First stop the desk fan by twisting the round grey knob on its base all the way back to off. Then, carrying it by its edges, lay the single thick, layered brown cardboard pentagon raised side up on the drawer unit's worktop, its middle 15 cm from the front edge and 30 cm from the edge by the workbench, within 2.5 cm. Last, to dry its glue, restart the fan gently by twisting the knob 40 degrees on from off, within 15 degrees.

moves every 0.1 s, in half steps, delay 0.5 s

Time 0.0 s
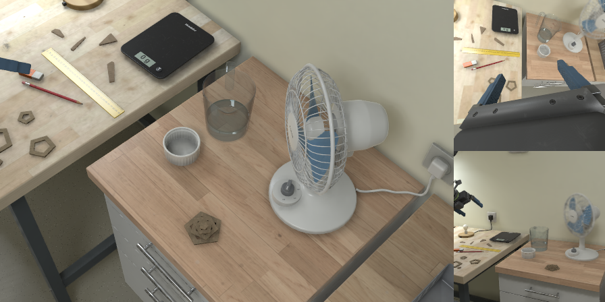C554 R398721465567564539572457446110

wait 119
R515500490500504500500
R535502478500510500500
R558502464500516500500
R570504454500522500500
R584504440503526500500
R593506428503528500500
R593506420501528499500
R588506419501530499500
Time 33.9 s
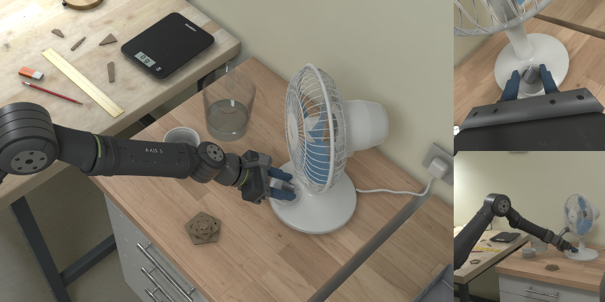C554 R546793442586551504505501400043

hold
hold
hold
R500500500500500500486
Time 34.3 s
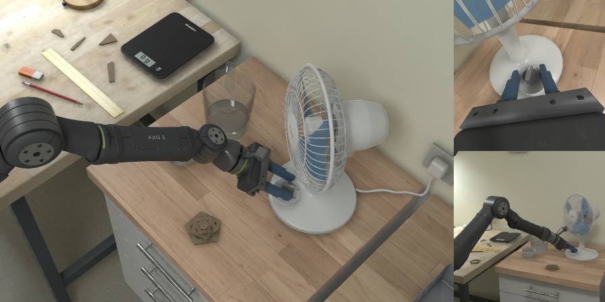C554 R545793441583552482479500402043

hold
hold
hold
hold
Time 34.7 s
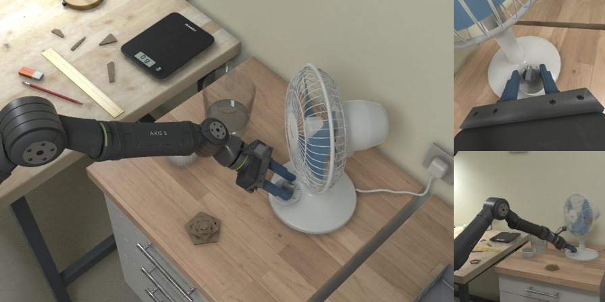C554 R545793441583552478474500403043

hold
R500500500500496500500
R500500500500488500497
R501500501500478500500
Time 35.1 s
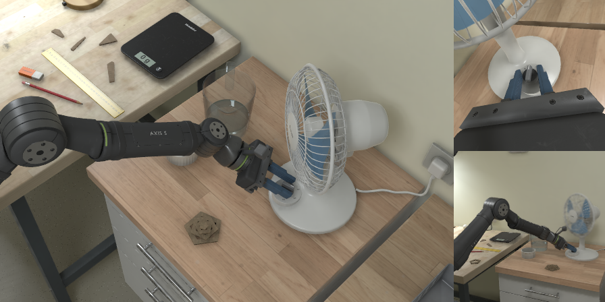C554 R545793441583552478474500403031

R501500501500468500500
R501500501500464500500
R501500501500464500500
R500500503500462500500
R500500503500462500500
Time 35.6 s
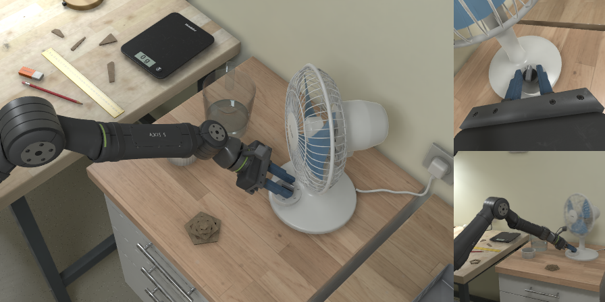C554 R545793441584552485482500402031

R500500503500462500500
R500500503500464500500
R500500503500468500500
R500500503500472500500
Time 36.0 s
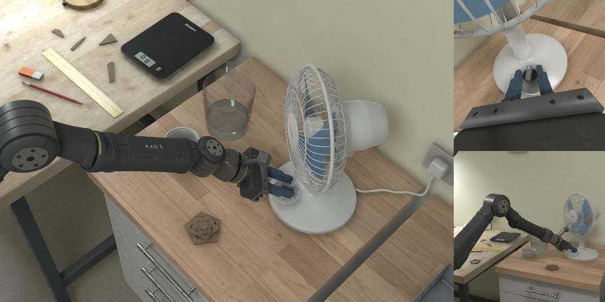C554 R545793442585552507508500400031

R500500500501482501500
R500500500501492501500
hold
hold
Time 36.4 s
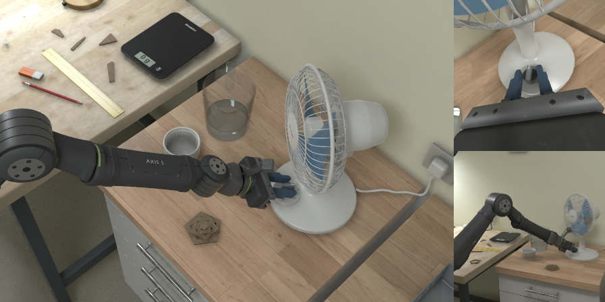C554 R545793442581551528533500406031

R500500500500500500512
hold
hold
hold
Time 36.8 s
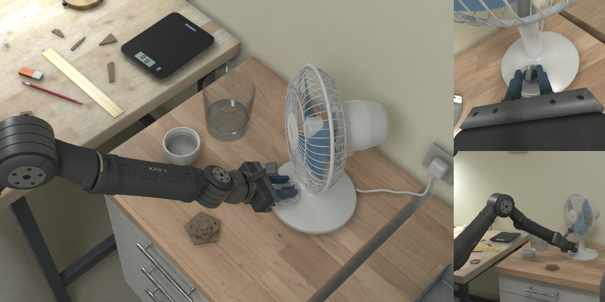C554 R545793442578552535541500409031

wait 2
R493496496
R479490490500500503500
R459482482499502504506
R440478475499506507500
R422476468497510509525
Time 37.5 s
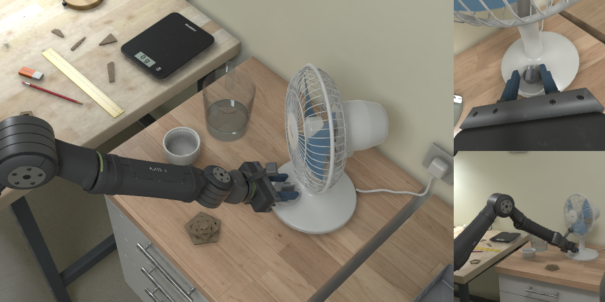C554 R545793442578552535541500409043

R406480461496514510500
R398486459494516511540
R395494459496518510528
R403502461497516509516
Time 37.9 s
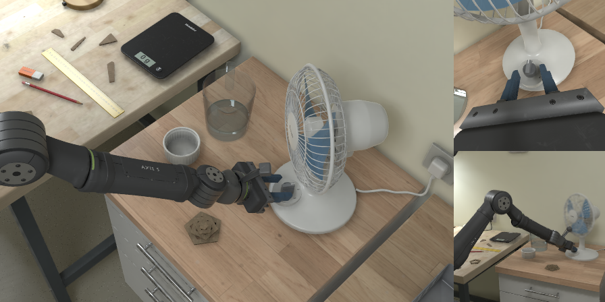C554 R538790439577554533539501408043

R423508470499512507500
R438512475500510503500
R443512478499508501500
R439516477499508501500
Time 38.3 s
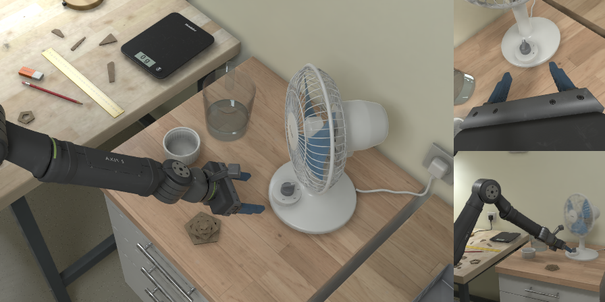C554 R518786431576560524529500404086

R432528472500508503500
R442536477500506506500
R469540486499504507500
R490534493
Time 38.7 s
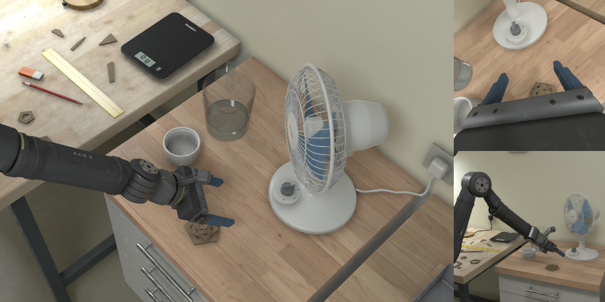C554 R506787426576563517522500402096

hold
hold
R500500500
hold
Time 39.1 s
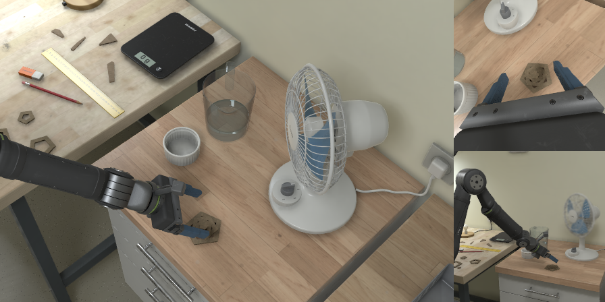C554 R494793421575565514518500402096

hold
R510512501500500500497
R517522503
R517530503
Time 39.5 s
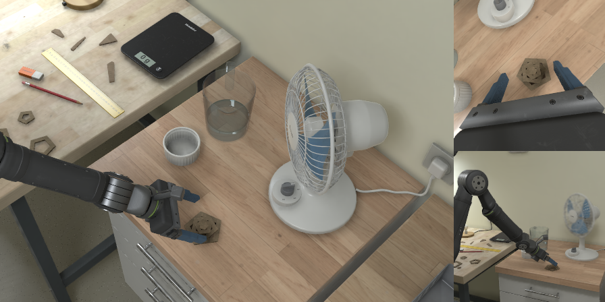C554 R493796421574566513517500401096

R511528500
R508526500500502500497
R503518500
R500510503
R500504500
hold
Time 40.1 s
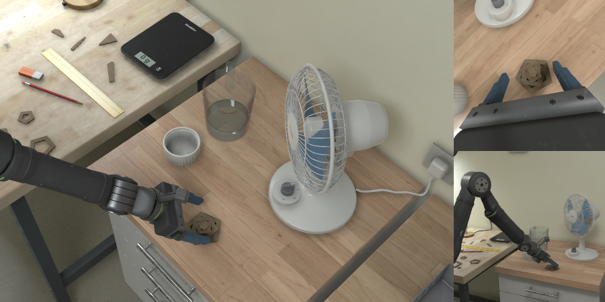C554 R496801421574566513517500401093

R500498500500500500497
R500500500500500500496
R500500500
R500500500500500500497
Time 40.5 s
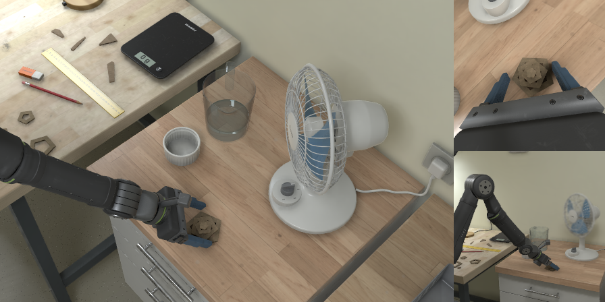C554 R496804421574566512516500401090

hold
R500500500
hold
hold
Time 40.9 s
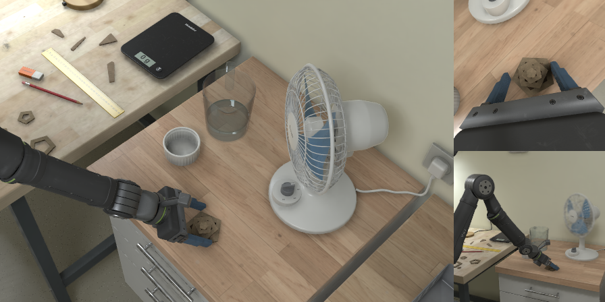C554 R496804421574566512516500401086

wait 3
R500498500
R501488501
R503474506
R509464520
R517464534
R525484549
R529504556500502500500
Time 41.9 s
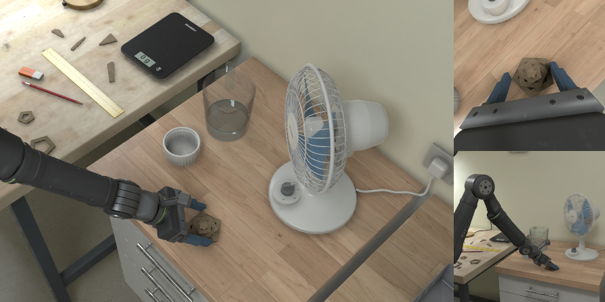C554 R496804421574566512516500401083

R523526545
R516530527
R507528513
R503520506
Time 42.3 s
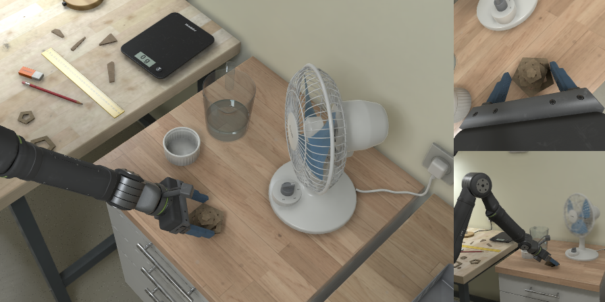C554 R499797426574566512516500401083

R500512500
R500504500
hold
hold
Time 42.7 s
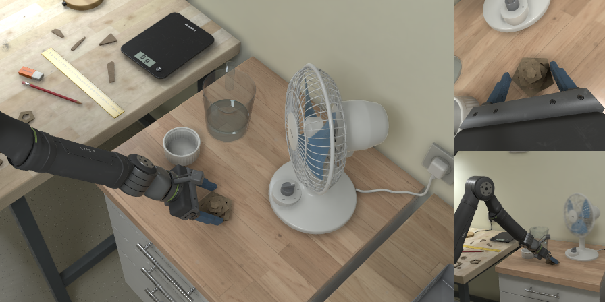C554 R503802434574566511515500401083

R500500500500500500509
hold
hold
hold
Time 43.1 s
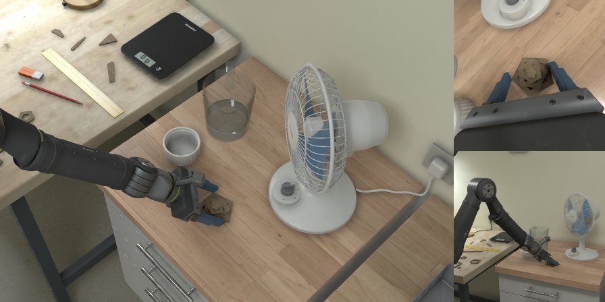C554 R503804435574566511515500401083

R500498500
R503484500501500499500
R510466501501498496500
R530448501503496494500
R551438502504490493497
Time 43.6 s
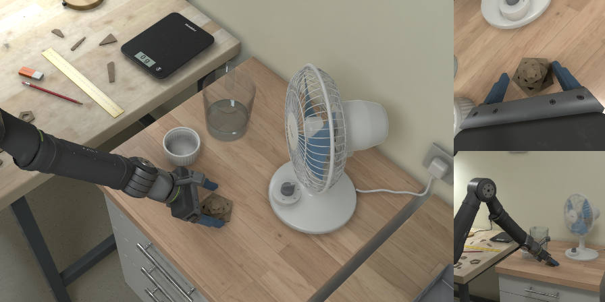C554 R503804435574566511515500401092

R576440505504484490500
R591450508503478489500
R581468509503482491500
R559480508503488491497
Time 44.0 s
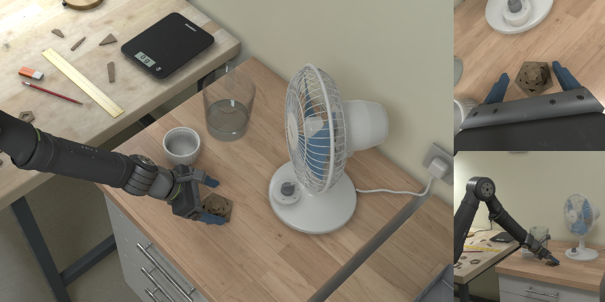C554 R506798435575564513517501401092

R544490509503490491500
R542490505501492490497
R541494507503492489500
R541500509503494489497
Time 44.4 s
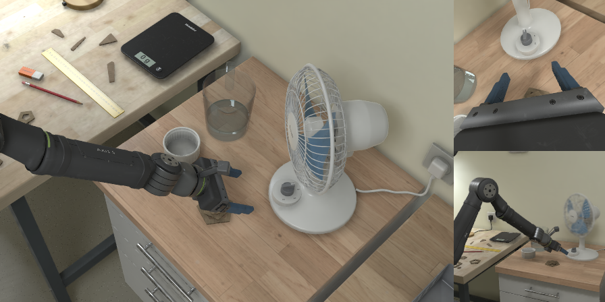C554 R522788436577559524529502404089

R537506508501496490500
R523504505
R508500500500498497500
hold
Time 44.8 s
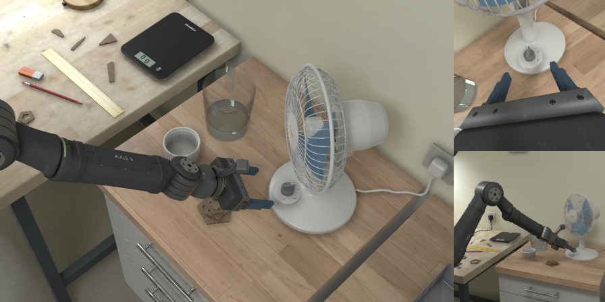C554 R530786437578555529535501406083

hold
hold
R513510507500500500487
R527518512500500500471
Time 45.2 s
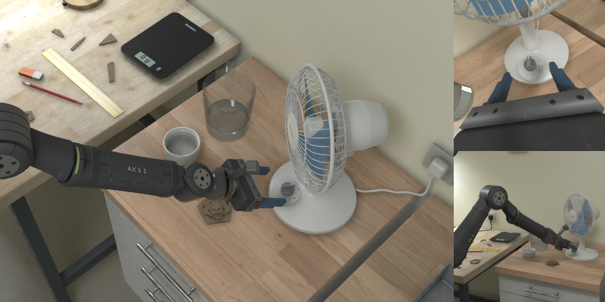C554 R535787438580552531537500407080

R538528515
R540524514500500500467
R536524515
R526514511
R514506506
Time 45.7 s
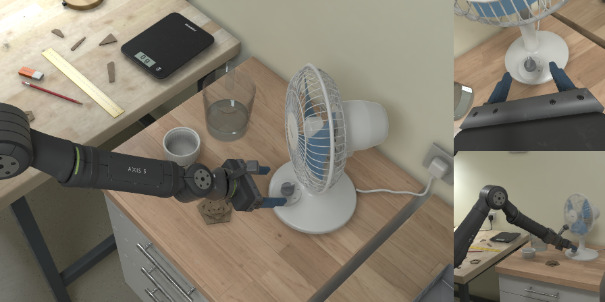C554 R537788439580551532537500407080

hold
hold
R500500500500500500486
hold
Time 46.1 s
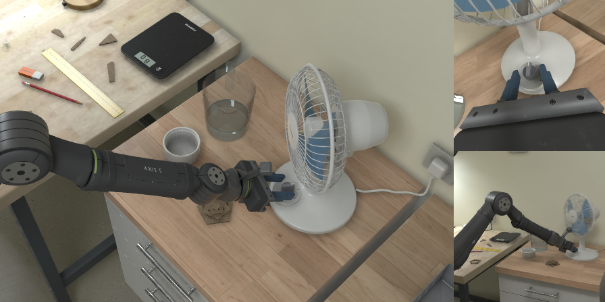C554 R544793442580551532537500407042

hold
hold
R500500500500502500500
R500498500500508500497
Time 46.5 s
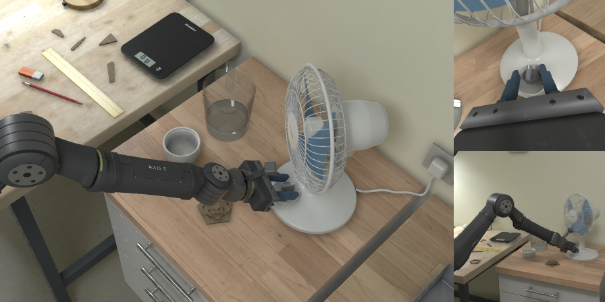C554 R545794442580551532537500407042

R500498500500516500500
R501498499500526500500
R501498499500532500500
R501498499500534500500
